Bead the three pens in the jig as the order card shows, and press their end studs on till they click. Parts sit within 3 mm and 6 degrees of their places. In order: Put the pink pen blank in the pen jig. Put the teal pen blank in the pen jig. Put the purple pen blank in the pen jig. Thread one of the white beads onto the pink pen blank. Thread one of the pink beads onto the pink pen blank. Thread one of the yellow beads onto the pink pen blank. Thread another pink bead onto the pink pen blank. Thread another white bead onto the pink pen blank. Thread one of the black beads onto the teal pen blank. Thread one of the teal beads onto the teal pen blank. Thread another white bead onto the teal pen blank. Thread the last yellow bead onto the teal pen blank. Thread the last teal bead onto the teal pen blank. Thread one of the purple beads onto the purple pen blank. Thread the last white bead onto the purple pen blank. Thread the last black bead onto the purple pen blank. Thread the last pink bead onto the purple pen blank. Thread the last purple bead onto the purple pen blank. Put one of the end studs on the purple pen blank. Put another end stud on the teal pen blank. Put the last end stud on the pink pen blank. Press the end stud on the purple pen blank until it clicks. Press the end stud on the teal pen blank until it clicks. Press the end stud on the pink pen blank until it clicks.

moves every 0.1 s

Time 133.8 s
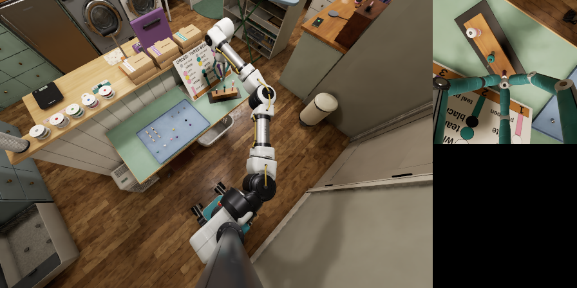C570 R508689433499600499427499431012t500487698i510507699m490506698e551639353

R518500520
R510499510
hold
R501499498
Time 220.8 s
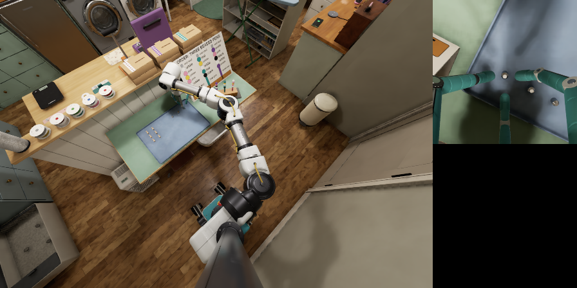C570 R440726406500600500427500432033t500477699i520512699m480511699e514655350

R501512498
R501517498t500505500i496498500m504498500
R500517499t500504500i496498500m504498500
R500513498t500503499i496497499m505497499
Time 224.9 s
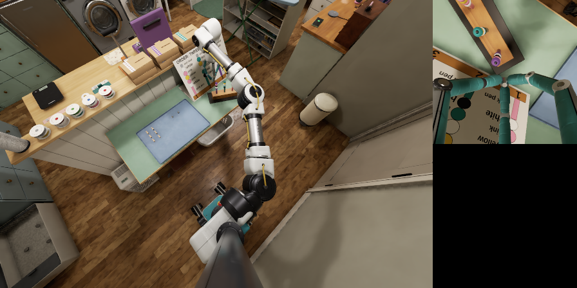C570 R494689432500600500427499432008t500489699i509505699m492505700e538638353

R514500504
hold
hold
hold
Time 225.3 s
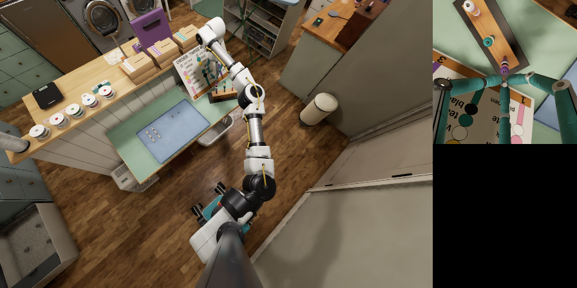C570 R497689434500600500427500432008t500489699i509505699m492505700e538638353

R501505496
R502512496
R503515496i494495498m507497497
R502512497
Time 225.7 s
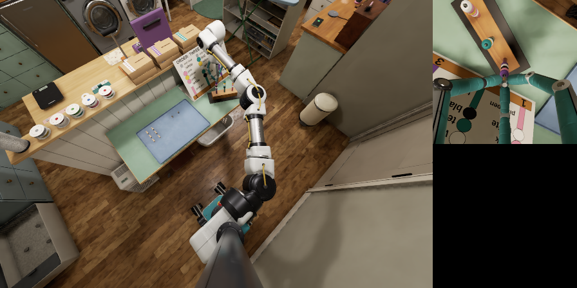C570 R498693434500600500427500432008t500489699i509505699m492505700e541640354

R501506497
R501502497
hold
R500499497
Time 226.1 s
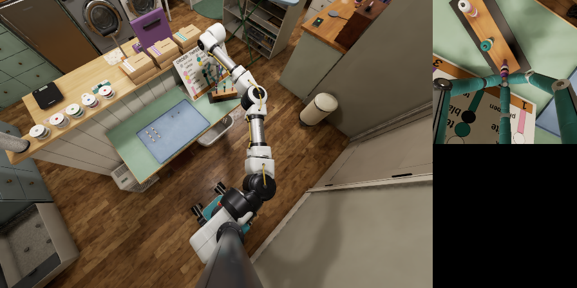C570 R498695434500600500427500432008t500489699i510505700m492505699e542641354

Ri492496497m506496498
hold
hold
R500500498
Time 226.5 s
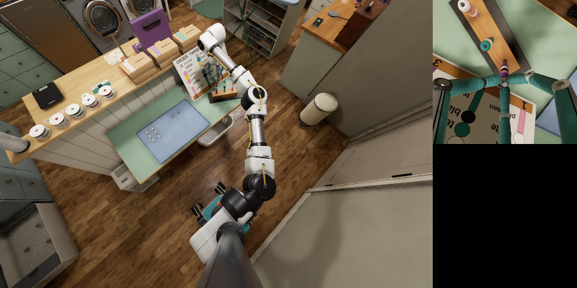C570 R498695434500600500427500432008t500489699i510505700m492505699e542641354

R500501498
R500502497
R500501497
hold
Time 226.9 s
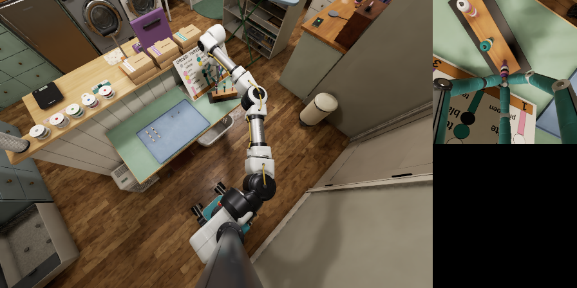C570 R498696434500600500427500432008t500489699i510505700m492505699e542642354

hold
R500500497t500506498i490495496m508495496
R500502497t500510497i485492494m514492494
R500503498t500511496i484491493m515491493
R500503498
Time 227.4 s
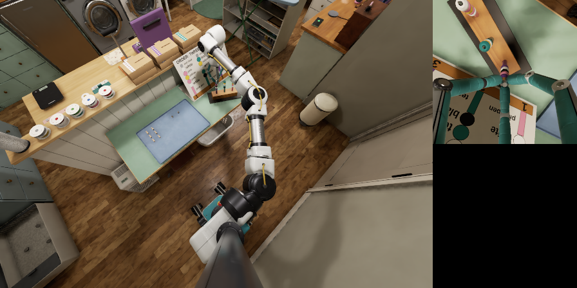C570 R498697434500600500427500432007t500489699i509505699m492504699e543642354

hold
hold
R500498497
R500496498
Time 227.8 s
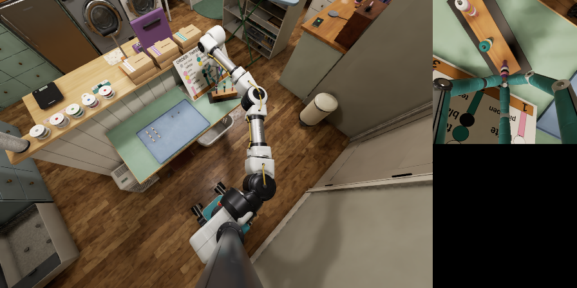C570 R498697434500600500427500432007t500489698i509505699m492504699e543643354

R500495498
hold
R500498497
R500500497
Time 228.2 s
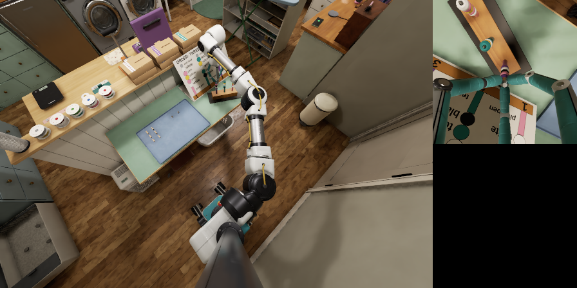C570 R498697434500600500427500432007t500489698i509505699m492504699e542642354

R501500496e500499499
R503500495
R503498495
R503498496
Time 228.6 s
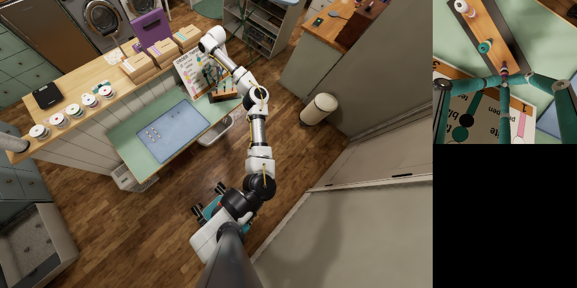C570 R499697433500600500427500432007t500489698i509505699m492504699e545642354

hold
hold
R501498497t500508498i488493495m511494496
Rt500503500i496498499m504498499
R500497497t500499500i501500500m499500500
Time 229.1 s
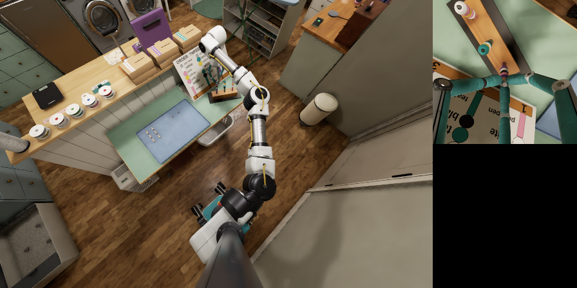C570 R499697433500600500427500432007t500489699i509505699m492504699e545642354

Ri501501500m499501500
Rt500498499i501501499m499501499
Rt500498500i502501500m498501500
Rt500494500i506503500m494503500
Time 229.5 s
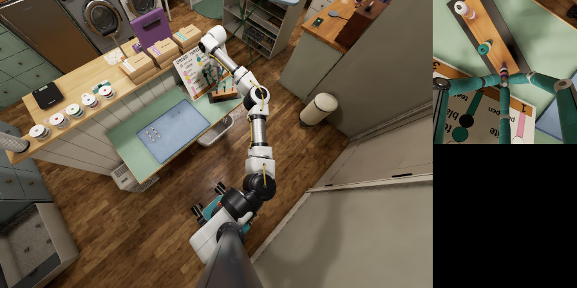C570 R499697433500600500427500432012t500486699i511506699m490506699e545642354

R500497498t500490500i509505500m490506500
R500490498t500492500
R498481496t500496501i504503500m495503500
R488474491t500499501
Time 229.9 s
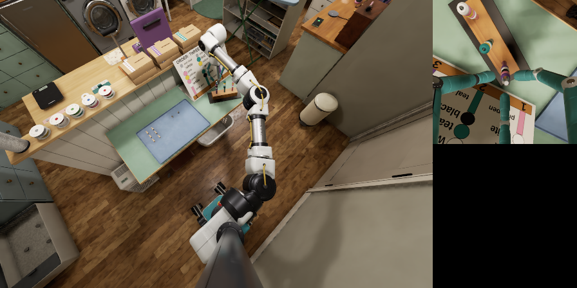C570 R499694433500600500427500432033t500477699i520511699m480511699e544640353

R475474484
R461487478
R452503474
R451518473e486509500
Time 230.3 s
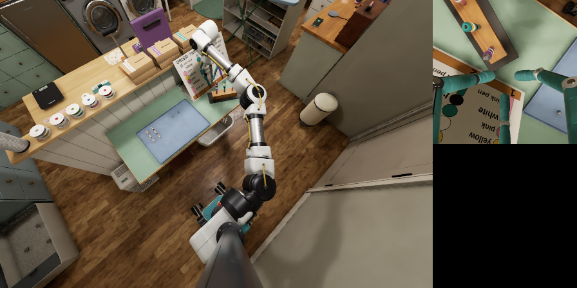C570 R487689427500600500427500432033t500477700i520511699m480511699e540639354

R452525473e485511501
R453528474e483513500
R453529474e479515500
R452529475e476515499
